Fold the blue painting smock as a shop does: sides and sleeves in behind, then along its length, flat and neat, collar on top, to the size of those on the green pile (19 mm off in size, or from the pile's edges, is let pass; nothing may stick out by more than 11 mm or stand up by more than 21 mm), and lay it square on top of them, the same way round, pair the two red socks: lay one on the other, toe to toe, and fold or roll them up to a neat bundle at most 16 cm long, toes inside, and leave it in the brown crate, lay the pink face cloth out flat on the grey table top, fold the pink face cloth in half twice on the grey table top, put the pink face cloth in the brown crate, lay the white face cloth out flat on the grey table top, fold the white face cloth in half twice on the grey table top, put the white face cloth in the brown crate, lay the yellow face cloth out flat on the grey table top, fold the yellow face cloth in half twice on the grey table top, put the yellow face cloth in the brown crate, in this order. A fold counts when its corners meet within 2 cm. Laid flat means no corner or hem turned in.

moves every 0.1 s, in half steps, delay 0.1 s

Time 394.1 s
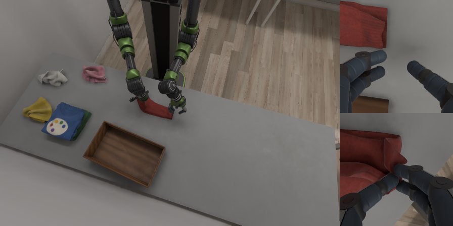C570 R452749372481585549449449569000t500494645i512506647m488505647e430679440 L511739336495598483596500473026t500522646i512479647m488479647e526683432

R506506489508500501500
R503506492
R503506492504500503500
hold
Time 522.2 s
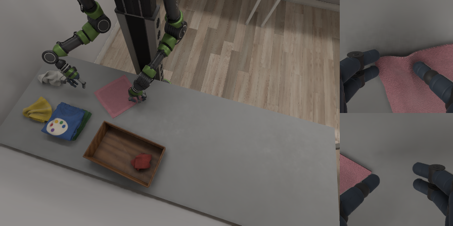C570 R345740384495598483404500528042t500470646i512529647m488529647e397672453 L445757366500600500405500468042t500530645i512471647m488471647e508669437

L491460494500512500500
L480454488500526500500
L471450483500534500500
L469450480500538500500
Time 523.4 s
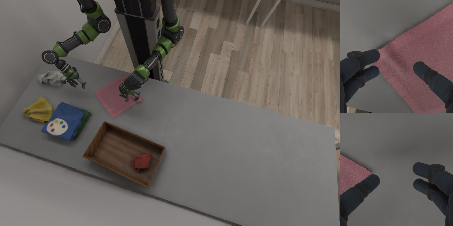C570 R345740384495598483404500528042t500470646i512529647m488529647e397672453 L436739361499600500400500503042t500530645i512471647m488471647e503671430

L505512507500488500500
L508522512500474500500
L511530516500466500500
L511532516500462500500
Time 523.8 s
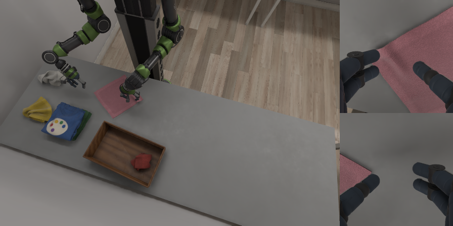C570 R345740384495598483404500528042t500470646i512529647m488529647e397672453 L437741362500600500400500496042t500530645i512471647m488471647e505671431

L513534517498462500500
L513534517498462500500
L513534517500462502500
L511534516500464502500
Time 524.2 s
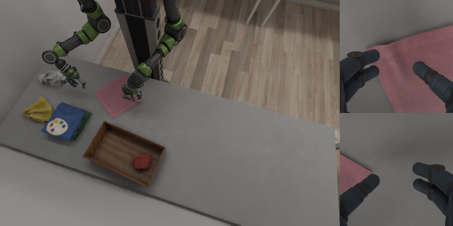C570 R345740384495598483404500528042t500470646i512529647m488529647e397672453 L439747365500600500404500472042t500530645i512471647m488471647e508669434

L510536514500468500500
L507536509498474500500
L507536509498476500500
L505536509500478500500
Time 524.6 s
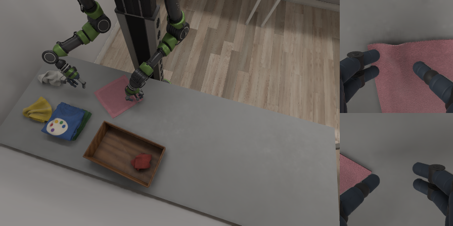C570 R345740384495598483404500528042t500470646i512529647m488529647e397672453 L441754367500600500412500453042t500530645i512471647m488471647e511669435

L503530507
L502522502
L502512500
hold
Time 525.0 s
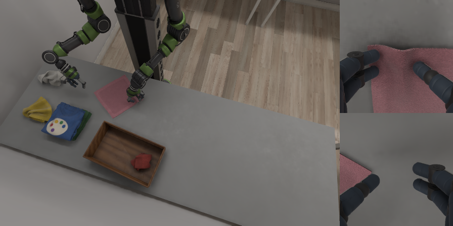C570 R345740384495598483404500528042t500470646i512529647m488529647e397672453 L441759368500600500416500445042t500530645i512471647m488471647e512669433

hold
L504502503t500505500i500495500m500495500
L506502503t500509500i500491500m500492500
L507502505t500510500i500490500m500491500
L507502505t500508500i500491500m500492500
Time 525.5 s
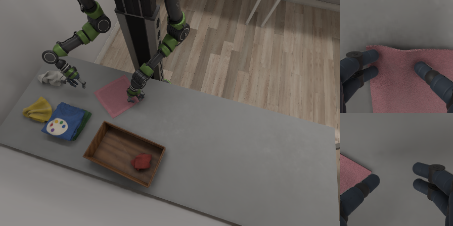C570 R345740384495598483404500528042t500470646i512529647m488529647e397672453 L441760368500600500416500445051t500535645i512467646m488467646e512669434

L507502505t500505500m500494500
L507502505
Lt500502501i500498501m500498501
Lt500494500i500504500m500504500
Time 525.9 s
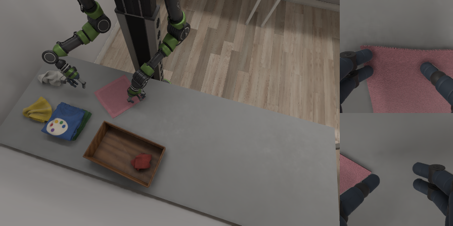C570 R345740384495598483404500528042t500470646i512529647m488529647e397672453 L442760368500600500417500445061t500540645i512462646m488463646e512669434

Lt500488499i500509500m500509500
Lt500483497i500513499m500513499
hold
L502500502t500494499
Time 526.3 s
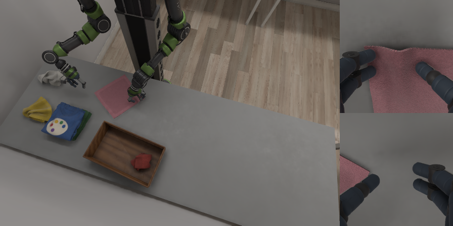C570 R345740384495598483404500528042t500470646i512529647m488529647e397672453 L442760369500600500417500445045t500531645i512468646m488469646e512669434

L502484502i500504500m500504500
L500466502t500501501
L491458494500510502500t500507502i500495501m500494501
L482460487500522502500t500512502i500489501m500488501
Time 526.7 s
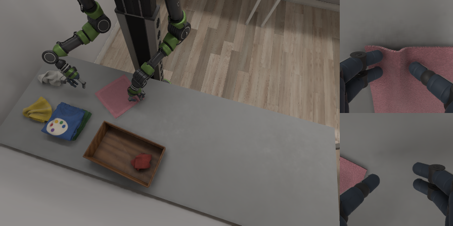C570 R345740384495598483404500528042t500470646i512529647m488529647e397672453 L443757369500600500416500445032t500525643i512475646m488476645e513668435

L479468482498526500500
hold
L495494495500508500500t500503500
hold
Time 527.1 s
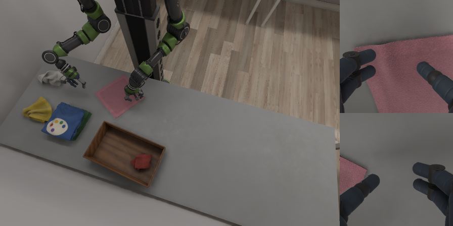C570 R345740384495598483404500528042t500470646i512529647m488529647e397672453 L440752366500600499410500456053t500536645i512466647m488465646e511669435

hold
hold
B500501499
B497504492
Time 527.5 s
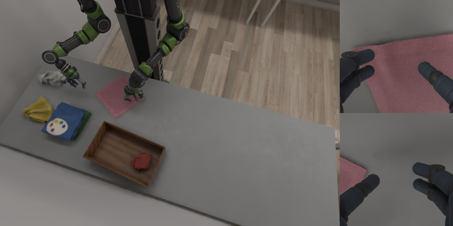C570 R345740384495598483404500528042t500470646i512529647m488529647e397672453 L439752366499600500410499457055t500537645i512465647m488464646e511669435

B492510479
B488517465
B484523452
B480528442
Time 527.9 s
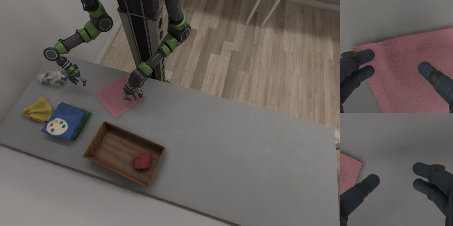C570 R346741392494598484406500534042t500470646i512529647m488529647e402672457 L439752368500600500407500462055t500537645i512465647m488464646e515669432

B478532435
B477535430
B476535427
B477535428
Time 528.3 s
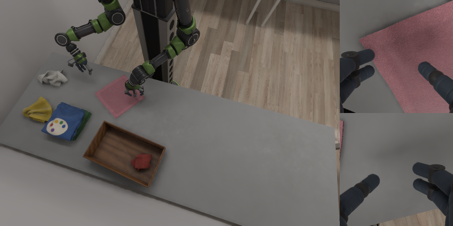C570 R354740417491598485414500552042t500470646i512529647m488529647e421672470 L440751375499600500402499481055t500537645i512465647m488464646e527669423

B478533432
B480530439
B483525448
B486519459
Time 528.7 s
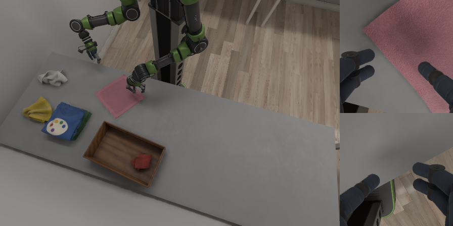C570 R366740440488598487427500568042t500470646i512529647m488529647e443672479 L442751382499600500400499501055t500537645i512465647m488464646e537669411

B490513472
B496506486
hold
hold
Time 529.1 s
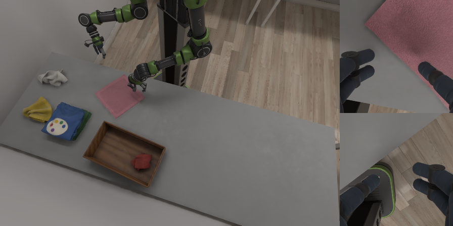C570 R374740450486598488433500575042t500470646i512529647m488529647e453672481 L444751385499600500401499511055t500537645i512465647m488464646e540669405

hold
hold
hold
R503496468502500498500 L491490484500508500500t500498500i500502500m500501500
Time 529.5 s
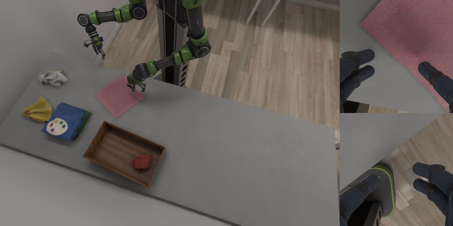C570 R372740450487598488433500575042t500470646i512529647m488529647e453672481 L443752385499600500401499511055t500537645i512465647m488464646e540669406

R499496435503500496500 L475484467500516500500t500495500i500505500m500505500
R495496412503500494500 L463478453500522500500
R494496408503500494500 L460478450500522500500t500495500i500505500m500505500
R494496406503500494500 L460478450500522500500i500502500m500502500
